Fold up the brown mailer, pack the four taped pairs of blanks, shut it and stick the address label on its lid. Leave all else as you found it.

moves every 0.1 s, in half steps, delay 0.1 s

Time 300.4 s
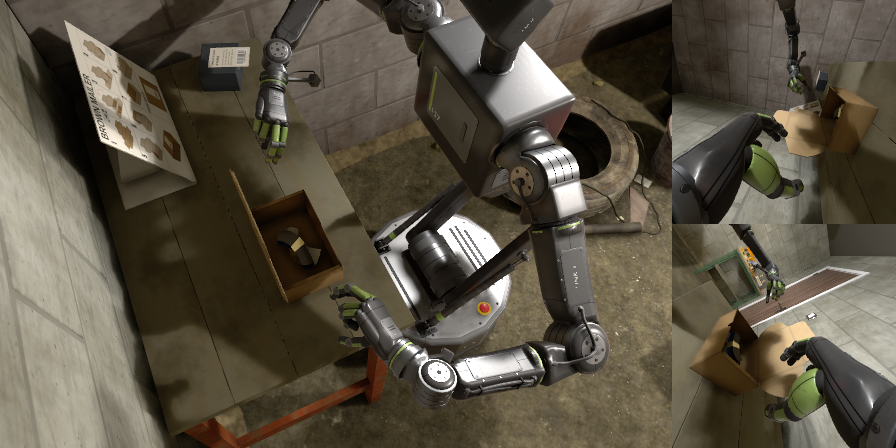C561 R454757440467572439537450422070t515504625i523589626m506590626r490540566l478539559e495719552 L498752337420556523510550414070t515496624i523411625m506411625r490460567l478461560e606752324

R490482504484476524500e496528492
R488482502484476524500e492524490
R482484494484480524500e486532482 L488496514498502506500
R468488482482488524500e480540474 L458494544498504516500
R456494472482492522500e476552464 L435492561496506524500
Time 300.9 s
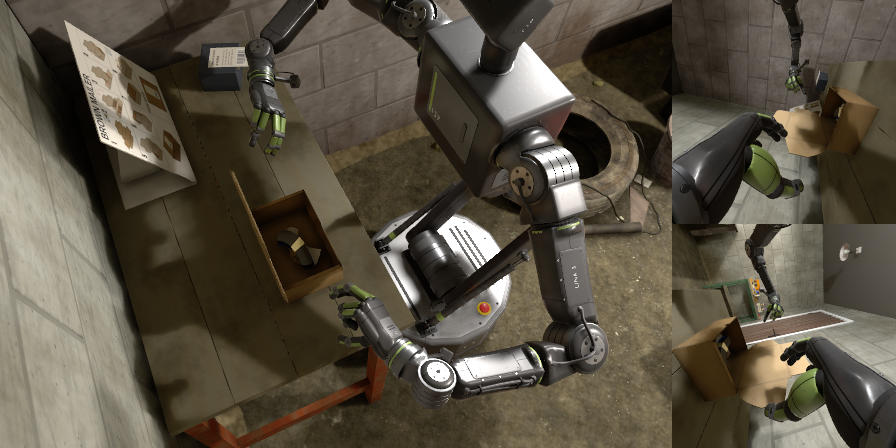C561 R450752439467553422562450440070t515504625i523589626m506590626r490540566l478539559e492728548 L496752339419553523508550414070t515496624i523411625m506411625r490460567l478461559e602754325

R452498464482494522500e474566452 L426494555494506526500
R456500458482496524500e478570446 L424498537494506528500
R462500450484498526500e481572438 L424500523492506532500
R472500456488498520500e484556446 L440502511490504528500
R488500476494500510500 L472500506
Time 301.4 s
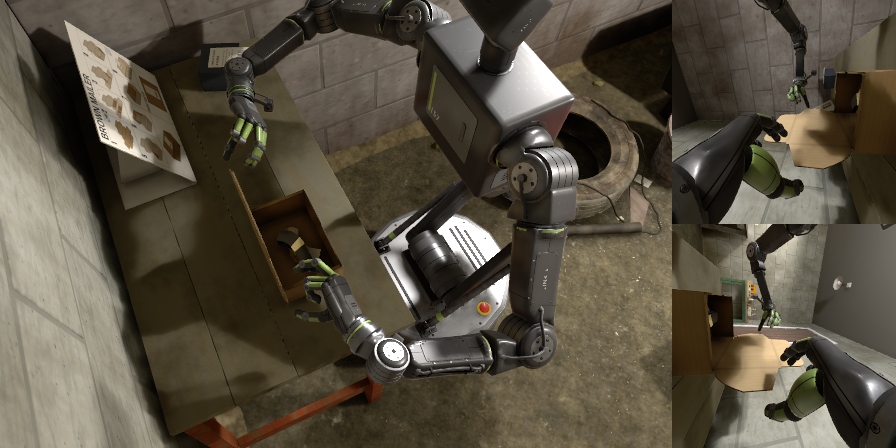C561 R437752427461532413575456451070t515504625i523589626m506590626r490540566l478539559e486746534 L474751351409532526490544411070t515496624i523411625m506411625r490460567l478461560e582765332

hold
L504496500
hold
hold
hold
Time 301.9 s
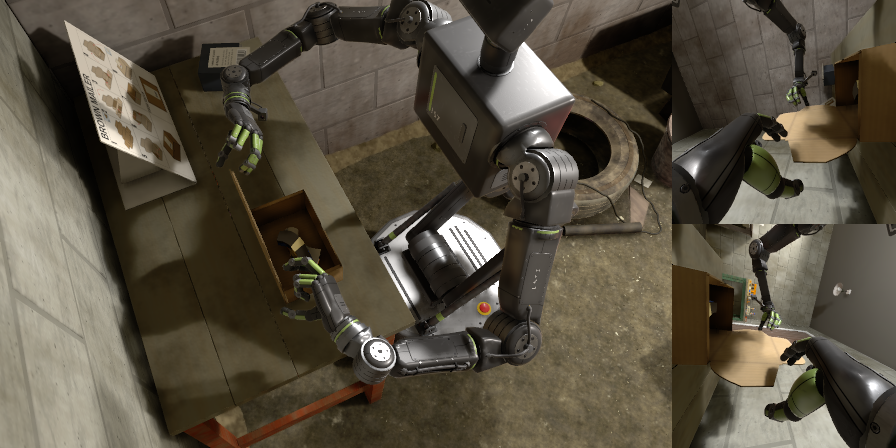C561 R437751426460529413576458451070t515504625i523589626m506590626r490540566l478539559e486746533 L472751351408529525489542410070t515496624i523411625m506411625r490460567l478461559e581765332

hold
R504496498 L504498500
hold
R502498498 L504498498
hold
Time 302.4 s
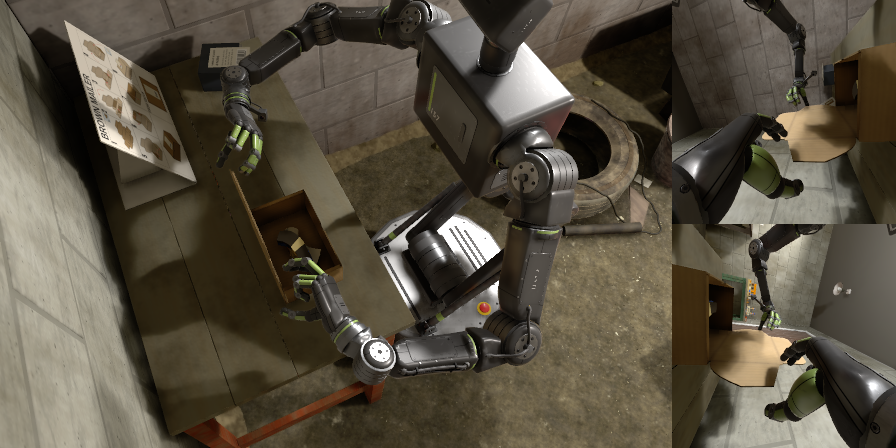C561 R437751425460529413576458451070t515504625i523589626m506590626r490540566l478539559e486746533 L472751351408529525489542410070t515496624i523411625m506411625r490460567l478461559e581765332

hold
R510498480e498510488 L490498522498498500500
R518498458504502500500e496518478 L480496542498496498500
R516494454510506490500e490510476 L476494544502496488500
R512490462514506478500e482494480 L478490536508496476500
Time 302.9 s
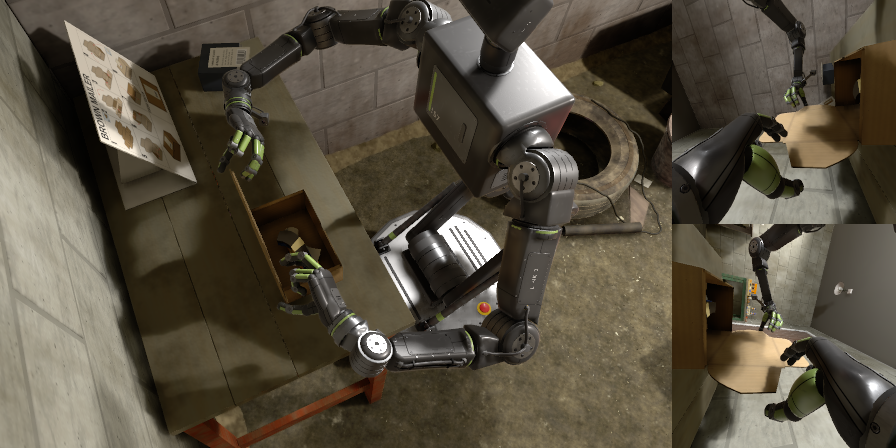C561 R439752419460532414575458449070t515504625i523589626m506590626r490540566l478539559e485749529 L469751356408531523491542410070t515496624i523411625m506411625r490460567l478461559e579765332

R506488478518504470500e478476488 L488488520510498468500
R502488492520502468500 L498488506512498464500
R500486500520502468500t501503500i500499500m500498500 L502486500512498464500
R502488502520502466500t501507500i500497500m500496499r500500498l501500498 L502488498514498464500
R500490502518504466500t501511500i500495500m500494499r500500497 L500488498514496464500
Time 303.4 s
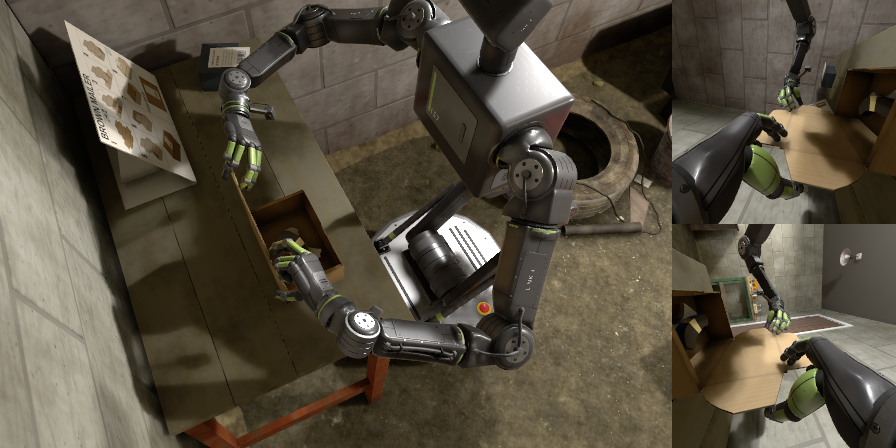C561 R440750415470556423560449439070t515504625i523588626m507589626r490540566l478539559e479740527 L467749360421556526508551415071t515496624i523411625m507411625r490460567l478461559e574756327

R498492500518502466500l501500497 L500490498514498464500
R498494500516500464500t501504500i500499500m499498500r500500497e482474484 L500492498518500466500m499500501
R496494500512500464500t501499500i500502500m499500500r500500497l500500498 L498494498520500468500t501499501
R496496500508502462500t501497500i500503500m499501500l500500498 L498496498522500470500
R498496500506502462500t502496500r500501499l500501499 L498496498524500470500t502498501e478484498
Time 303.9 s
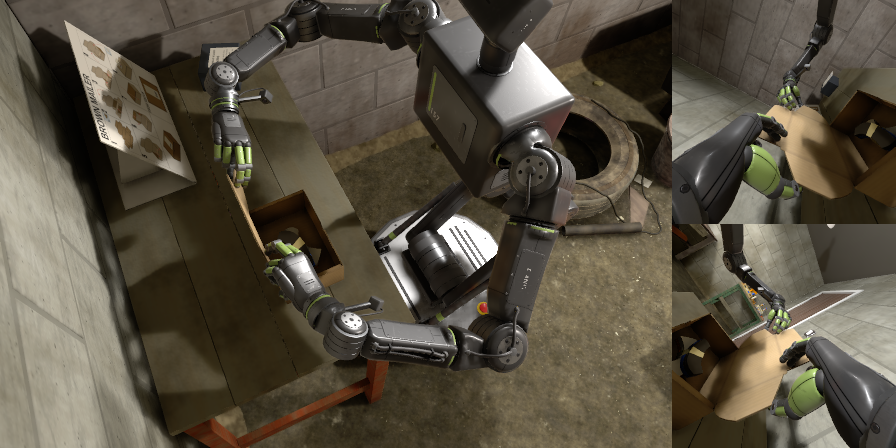C561 R439749415492573432542441431060t513511625i523585626m507586625r490540561l479540556e475735523 L467748359442573537526559424071t514496624i523411625m506410626r490460567l478461559e568750325

R500496498506500462500t502496500i500502500m499502500 L498496500526498472500t502499500
R500496496502500462500r499501501l500500501 L498496502528498474500t502495500i500503500m500503499r500500498l501500499
R502496496498504462500t502498500r499500502l500499502 L498498504530496476500t502490500i500505500m500505499r500500497l501500497
R504498498494506464500r500500502l500499502e506532486 L500498504532494480500t502487500i500506500m500506499r500500497
R506498498490508464500t503499500i500501500r500500502e514550486 L502498506534494484500t502491500i500502500m499504500r500500497l501500497
